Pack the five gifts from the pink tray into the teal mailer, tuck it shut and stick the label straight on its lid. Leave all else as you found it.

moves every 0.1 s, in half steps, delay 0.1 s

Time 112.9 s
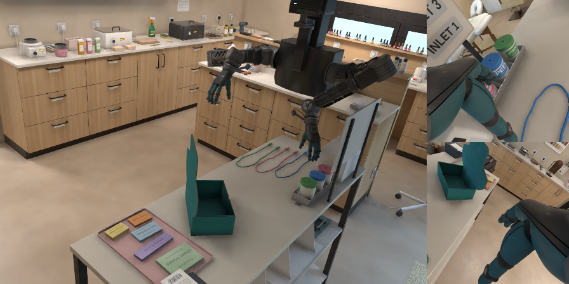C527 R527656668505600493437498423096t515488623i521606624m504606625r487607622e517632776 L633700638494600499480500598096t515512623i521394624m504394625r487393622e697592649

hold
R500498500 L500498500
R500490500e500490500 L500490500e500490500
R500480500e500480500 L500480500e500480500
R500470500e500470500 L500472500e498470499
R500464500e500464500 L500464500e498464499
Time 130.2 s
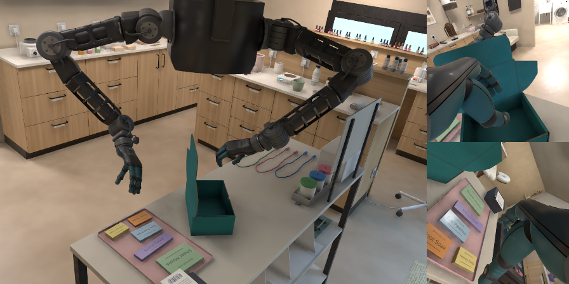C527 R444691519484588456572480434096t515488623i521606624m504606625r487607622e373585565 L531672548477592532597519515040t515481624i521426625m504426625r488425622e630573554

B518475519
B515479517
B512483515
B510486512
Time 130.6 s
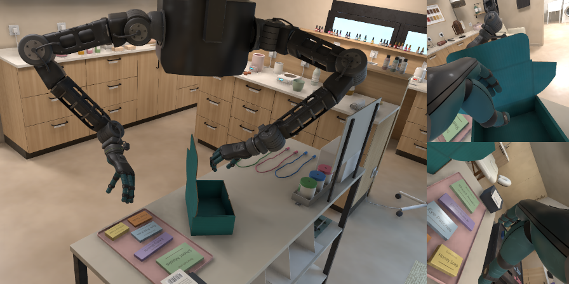C527 R440691506486588455576480438096t515488623i521606624m504606625r487607622e367585547 L526672540475592530596519520040t515481624i521426625m504426625r488425622e624573551

B507489508
B504493505
B502497503
hold
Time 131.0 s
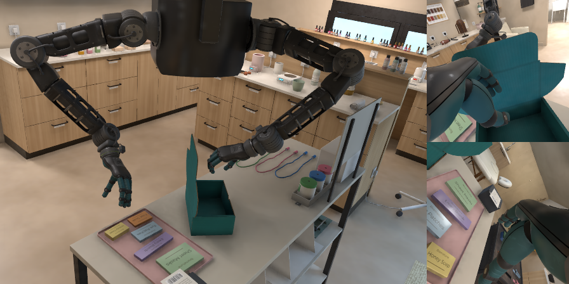C527 R439691501487588455577480440096t515488623i521606624m504606625r487607622e365585539 L524672537474592530596519522040t515481624i521426625m504426625r488425622e621573550

hold
L510516499t500499500
L523534495500502500500t499500500r500502500
L537554491t500494499i500503499m500502499
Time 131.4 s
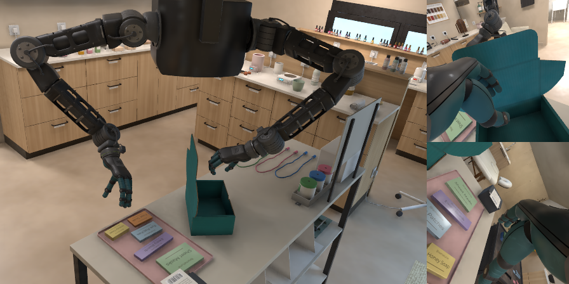C527 R439691501487588455577480440096t515488623i521606624m504606625r487607622e365585538 L526674536474592530596519522039t515481624i521426625m504426625r488425622e622574551

L546566487500502500500t500497500i500503500m500503500r500503500
L550574489500502500500t501491498i500505499
L547574489500502500500t500498501i500503501m500503501r500503500
L534576492500502500500t500493499i500504500m500502500
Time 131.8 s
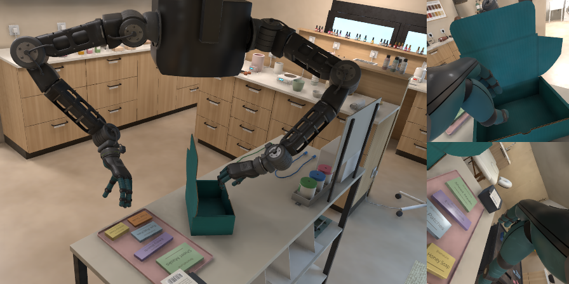C527 R439691501487588455577480440096t515488623i521606624m504606625r487607622e365585538 L535688534475592531596520520030t515474623i521430625m504428625r488429621e622584555

L522572494t500501501i500501501m500503500r500502500
L511560497t500495499i500504499m500503499
L504542500t500503501i500499500m500501500
L500522500
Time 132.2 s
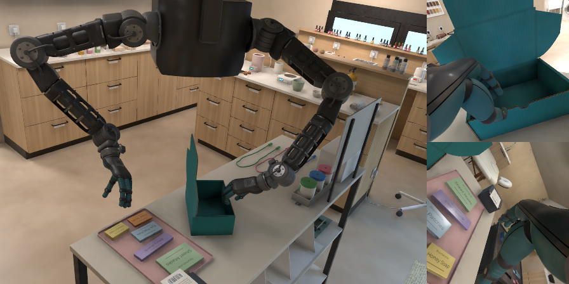C527 R439691501487588455577480440096t515488623i521606624m504606625r487607622e365585538 L540702532475592531596520520023t515471624i521434625m504432625r488431621e619595556

hold
L501500498498500499500
hold
L500504500t500499500i500501500m500501500r500504500
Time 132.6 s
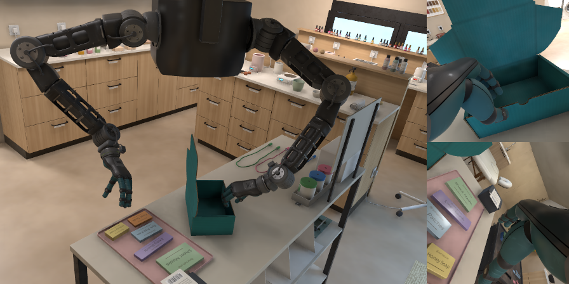C527 R439691501487588455577480440096t515488623i521606624m504606625r487607622e365585538 L539704532475592530596520519028t515475625i521432625m504432625r488431621e618597556

L498520504t500492498i500504499m500502499
L495538509500502500500t500495500i500504500m500505500r500504500
L495542509t500496500i500504500r500505500
L497534505t500498501i500503501m500504501
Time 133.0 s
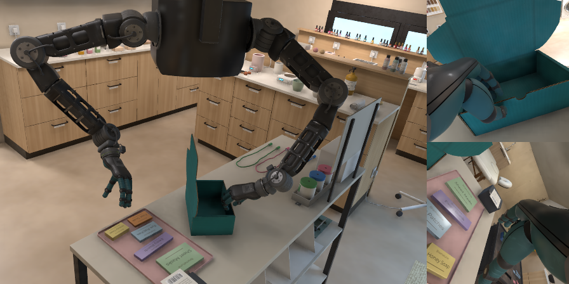C527 R439691501487588455577480440096t515488623i521606624m504606625r487607622e365585538 L539710533475592531596520519019t515469624i521435625m504435625r488435621e616600557

L502518501t500500499i501500500m499500500
L500506500t501490497i500506498m500503498
Lt499500500i500501500m500501500
Lt500494499i500504499m500503499r500504500
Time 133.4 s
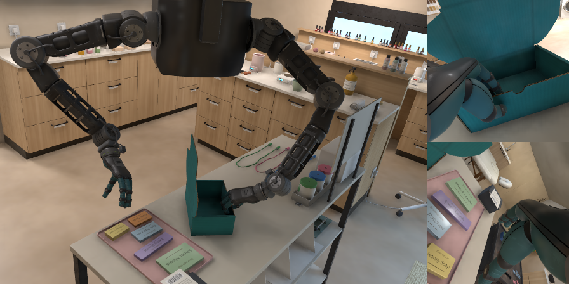C527 R439691501487588455577480440096t515488623i521606624m504606625r487607622e365585538 L539713534475592531596520519010t516464623i521439624m504438624r488439621e614603557

Lt499502502i500501501m500503501
Lt500499501i500503500m500504500r500505500
Lt500499501i500502501m500504501r500505500
Lt500496500i500504500m500505500r500505500
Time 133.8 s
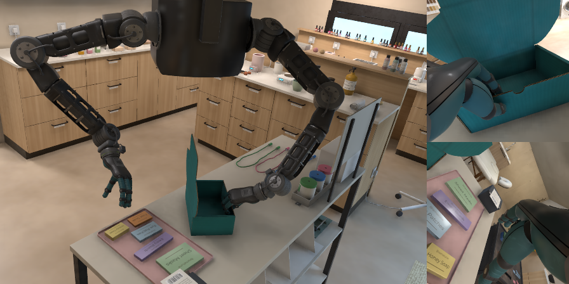C527 R439691501487588455577480440096t515488623i521606624m504606625r487607622e365585538 L539713534475592531596520519008t515464624i521442625m504442625r488444622e614603557

Lt500496500i500504500m500505500r500505500
Lt500499500i500505500m500505500
Lt500501500i500505500m500504500r500500499
Lt500494498i500502499m500501499r500502499
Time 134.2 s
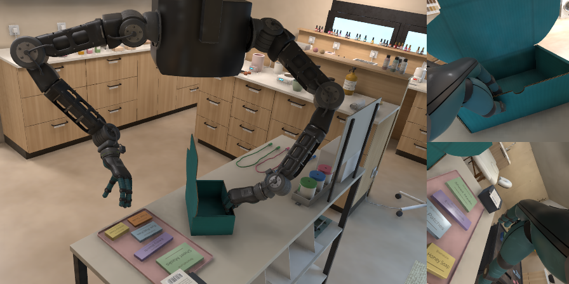C527 R439691501487588455577480440096t515488623i521606624m504606625r487607622e365585538 L539713534475592531596520519001t515463625i521446626m504447626r488447622e614603557

Lt502482494i499507497m500503498r500502499
Lt503472488i499511494m500505496r500503499
Lt503472487i499514493m501507496r501504498
Li499515493m501508496r501505498
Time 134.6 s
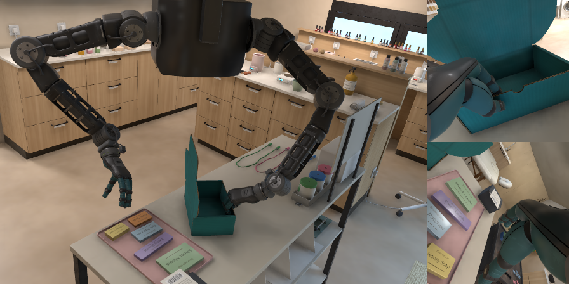C527 R439691501487588455577480440096t515488623i521606624m504606625r487607622e365585538 L539713534475592531596520519000t515460624i521447625m504447625r487447622e614603557

Lt503474488e503510515
Lr500504498e507520529
Le508524536
L502500501e505524537
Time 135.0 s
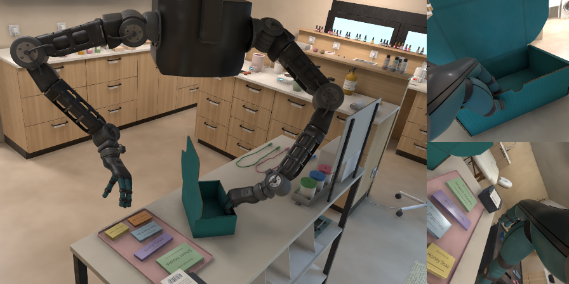C527 R439691501487588455577480440096t515488623i521606624m504606625r487607622e365585538 L539713534475592531596520519000t516459624i521447625m504448625r488449621e614605560

Le502526538
Le501526539
L502500501e499528538
Le497526539
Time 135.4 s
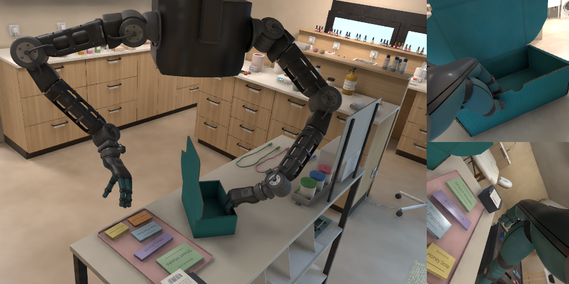C527 R439691501487588455577480440096t515488623i521606624m504606625r487607622e365585538 L539713534475592531596520519000t516459624i521446625m504448625r487449621e615611568

Le492528539
Lt502474488i498516492r501502500e489528537
Le487530536
Le484530537
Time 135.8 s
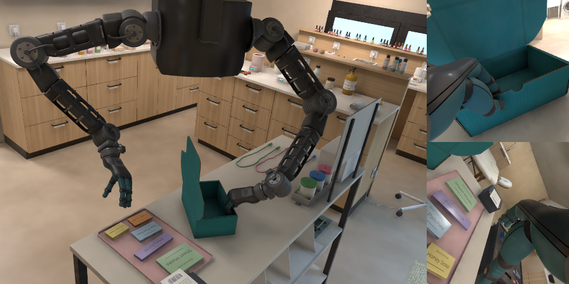C527 R439691501487588455577480440096t515488623i521606624m504606625r487607622e365585538 L539713534475592531596520519000t515459624i518447625m504448625r488449621e614617576

L500500500e481530538
Le480530537
L500500500500502500500e476530535
Le472530535
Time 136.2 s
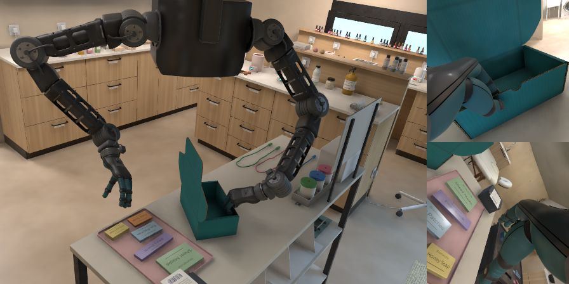C527 R439691501487588455577480440096t515488623i521606624m504606625r487607622e365585538 L539713534475592531596520519000t515459624i517446625m504448625r488450621e610623584

L503500504501496498500t502475488i503517492r500502499e482520533
L504500509501490498500
L507500516500484500500
L508498518500478500500
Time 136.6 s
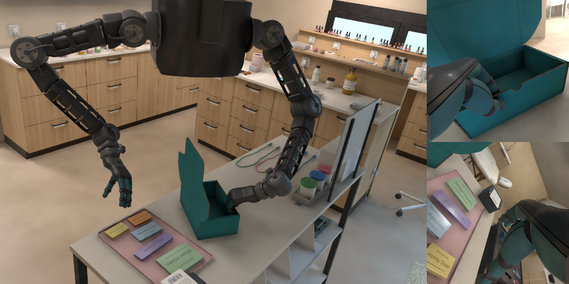C527 R439691501487588455577480440096t515488623i521606624m504606625r487607622e365585538 L539713535474592530595519523000t515459624i519446625m504448625r488450621e607627591

L507498524500472500500
L507498529500466500500
L507498533500462500500
L506498535500462500500
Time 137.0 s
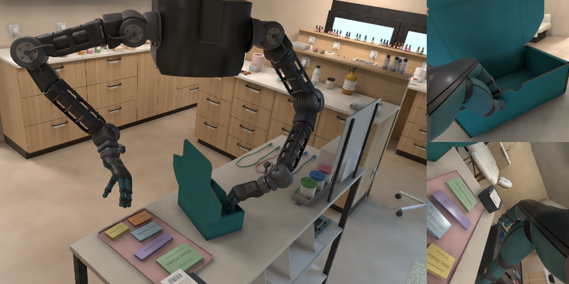C527 R439691501487588455577480440096t515488623i521606624m504606625r487607622e365585538 L541713540468592523588519544000t515459624i519446625m504448625r488449621e611624602

L504500534498462499500
L500500534498462499500
L498500533500462500500
L496500532500462500500
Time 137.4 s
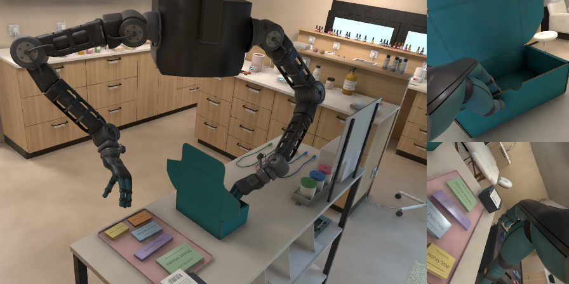C527 R439691501487588455577480440096t515488623i521606624m504606625r487607622e365585538 L541712547463592513572519567000t515459624i519446625m504448625r488449621e614619615

L493500533500462500500
L492500532500462500500
L492500532500462500500
L488500530498462499500
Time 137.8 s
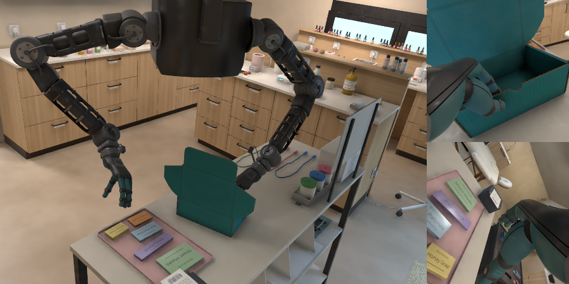C527 R439691501487588455577480440096t515488623i521606624m504606625r487607622e365585538 L540712553460592502550519585000t515459624i519446625m504448625r488449621e615615624

L485500528498462499500e501490514
L483500527500462500500
L485500524500462500500
L480502528501462498500
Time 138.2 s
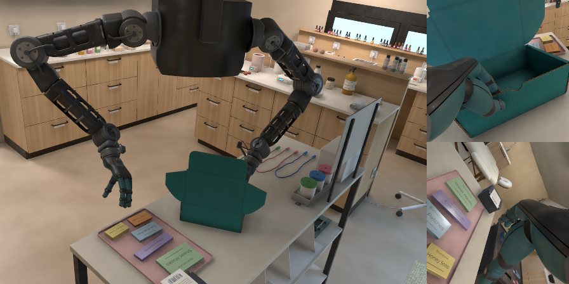C527 R440691501487588455577480440096t515488623i521606624m504606625r487607622e365585538 L537712559461592490523520595000t515459624i519446625m504448625r488449621e614613629

L480500523501462498500
L479500521500462500500
L476500519500462500500t500475489i501517493m500508496r500502499
L474502518499462497500
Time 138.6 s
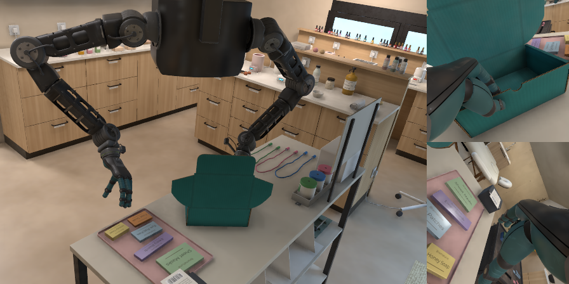C527 R439691501487588455577480440096t515488623i521606624m504606625r487607622e365585538 L533712564465592481496519598000t515459624i519446625m504448625r488449621e607615637

L476500514499462497500
L474500513500462500500t500474488i498513494
L475500512500462500500
L474500511498462499500
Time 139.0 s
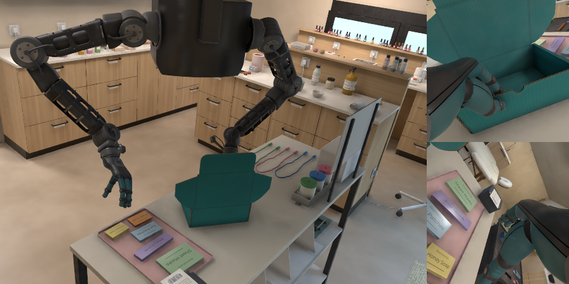C527 R439691501487588455577480440096t515488623i521606624m504606625r487607622e365585538 L528712566472592472468519593000t515460624i523448625m503448625r487448622e596619644

L473500508499462497500
L472502505501462498500e431522513
L472500501501462498500
L473500499500462500500
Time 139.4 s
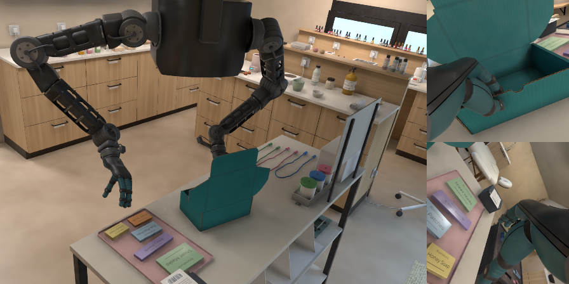C527 R439691501487588455577480440096t515488623i521606624m504606625r487607622e365585538 L522713567482592465443519580000t515460624i523447625m503448625r487448622e582623649

L473500499500462500500
L474500497501462498500
L473500494501462498500
L475500491500462500500e427514483
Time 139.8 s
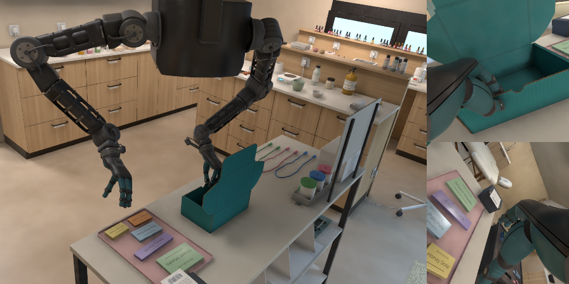C527 R439691501487588455577480440096t515488623i521606624m504606625r487607622e365585538 L517712567493592462423519561000t515460624i523448625m503448625r487448622e565626650

L478500490500464500500e440516476
L482500490501468498500
L486500492501476498500
L489500494501482498500
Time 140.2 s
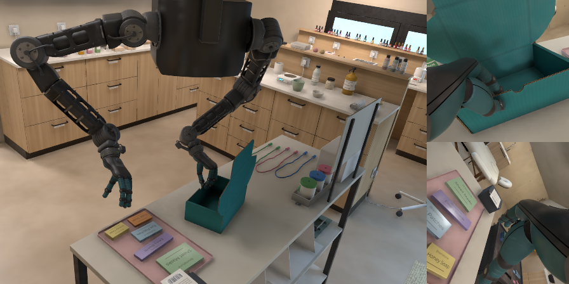C527 R439691501487588455577480440096t515488623i521606624m504606625r487607622e365585538 L513712565503592461410519539000t515460624i523447625m503448625r487448622e552629646

L495500497500490500500
L498500499500496500500
hold
L500500500
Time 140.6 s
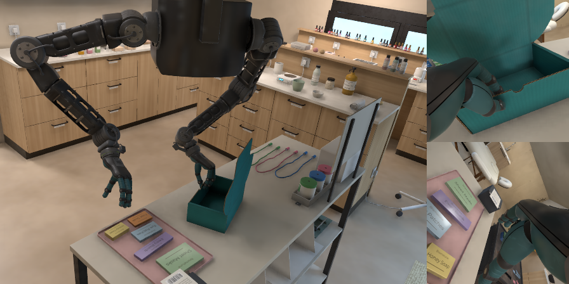C527 R439691501487588455577480440096t515488623i521606624m504606625r487607622e365585538 L512712564505592461408519534000t515460624i523447625m503448625r487448622e547630644

hold
Rt500499499i500502499
Rt500492497i500509496m500505498r500502499 Li497514494r501505498
Rt499485492i500518490m500512493r500509495
Rt501480487i500521486m500520486r500516490
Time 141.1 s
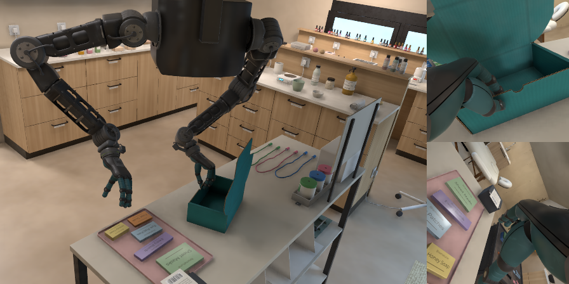C527 R439691501487588455577480440096t515484621i521609623m504609624r487608621e365585538 L512712564505592461408519534000t515460624i523447625m503448625r487448622e547630644

Rt501484487i500516488m500515489r500517488
Rt499491492i500509490m500510492
Rt499496495m500506495r500507494
Rr500506495
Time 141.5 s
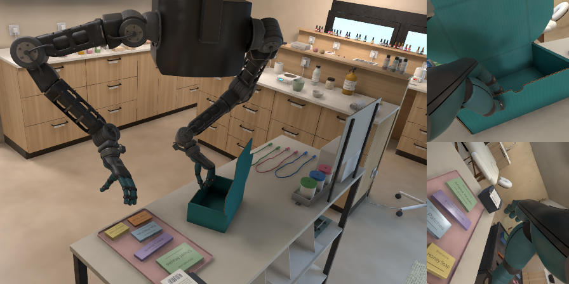C527 R439691501487588455577480440096t515465608i521628609m504627611r487626609e365585538 L512712564505592461408519534000t515460624i523447625m503448625r487448622e547630644

Rt500501500i500499501m500500499r500502498
Rt500508508i500488510m500488510r500488509 L500502500
Rt500512510m500488510r500488510 L500504500t500475488i497514493
Rt500511508i500487509m500488509r500488509 Lt500488495i498507497m501504498r500502499
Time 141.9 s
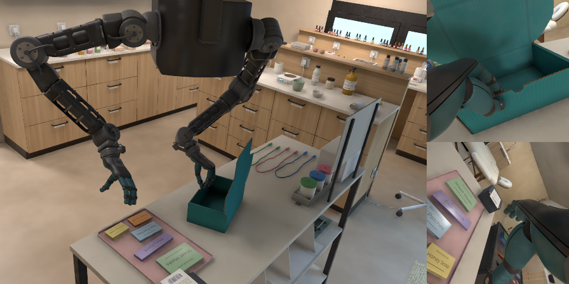C527 R439691501487588455577480440096t515468611i521623613m504624615r487623611e365585538 L512712564505592461408519534000t515460624i523447625m503448625r487448622e547630644

Rt500508505i500487508m500488508r500489507 L500504500t500501500i500499500m500499500r500499500
Ri500494504m500494504r500494503 Lt500502500i500498500m500498500r500497500
Rt500503502i500494503m500494503r500495503 L500504500t500504500i501496500m499496500r500496500
Rt500503502r500497502 Lt499508500i500492500m500491500r500492499
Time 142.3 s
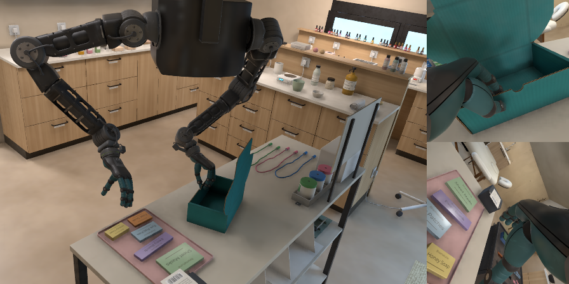C527 R439691501487588455577480440096t515479618i521610622m504611623r487611619e365585538 L512713564505592461408519534001t516462624i523445625m503446625r487446622e547630644

Rt500506503i500498501 Lt499508500i499492500r500491500
Rt500501500i500497502m500497501 Lt500504500i498495500
Rt500510502i500492503m500495501 Lm501499500r500497500
Rt500502501i500499500m500499500 L500494500t500502500i499497500m501497500r500497500
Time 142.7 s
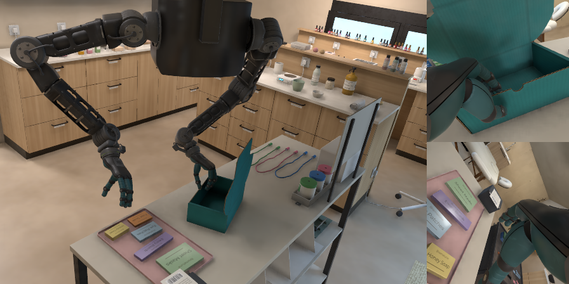C527 R439691501487588455577480440096t515483620i521607624m504608624r487609621e365585538 L512713564505592461408519534016t515469624i522438625m503438625r487437622e546630644

Rt500507502i500498500m500499500 L500482500t500501500i500499500m501498500r500499500
Rt500498500i500505498m500503499 L499462502t500504500i500496500m500495500r500496500
Rm500502500 L501440503498502499500m500497500
L507438513498508495500
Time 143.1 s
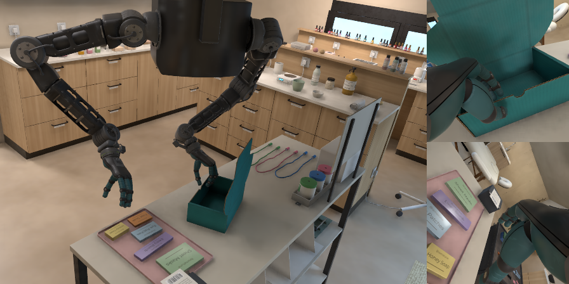C527 R439691501487588455577480440096t515488622i521606624m504607624r487609621e365585538 L512707564505592461408519534022t515472624i521435625m504434625r487434622e547629646

L515456527500518488500
L521472537500526484500
L524480543499530481500
L524482548499532481500
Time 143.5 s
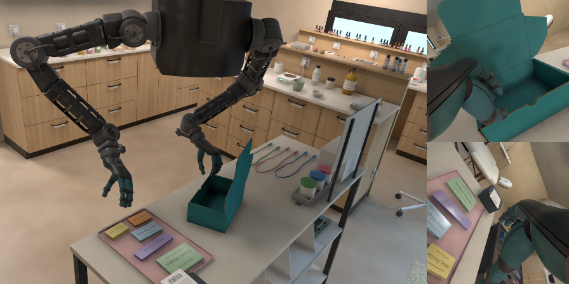C527 R439691501487588455577480440096t515486622i521608623m504608624r487609621e365585538 L516698570508591460416528547025t515473624i521433625m504433625r487432622e555624653

L524482548499532481500
L525484546500532479500
L525484546500532479500
R512506495 L524484548499532481500
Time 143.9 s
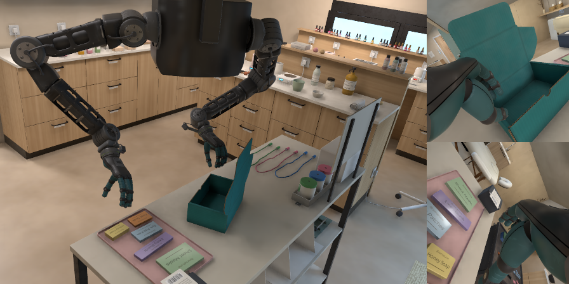C527 R439691501487588455577480440096t515486622i521608623m504608624r487609621e365585538 L521694581512590457435539565025t515473624i521433625m504433625r487432622e568619657

R532514488501502503500 L524482548499532481500
R557524479503502504500 L527482547499530481500
R577532472504502505500 L527484547500530479500
R589538467504504505500 L527484547500532479500
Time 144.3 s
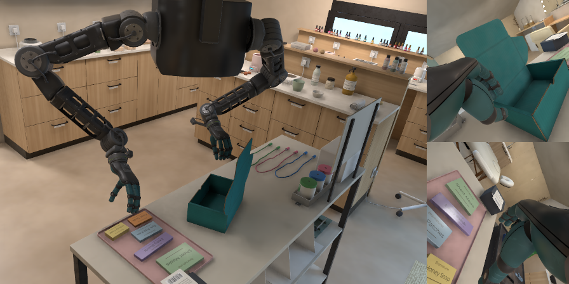C527 R448695497485589456577483439096t515486622i521608623m504608624r487609621e367592539 L527690591514588454458548577025t515473624i521433625m504433625r487432622e582613659

R592538466504504505500 L527484547499532481500
R592538466503504506500 L527484547499532481500
R592538466503504506500 L524484548499532481500
R594540467504504505500e583572477 L525484546499532481500
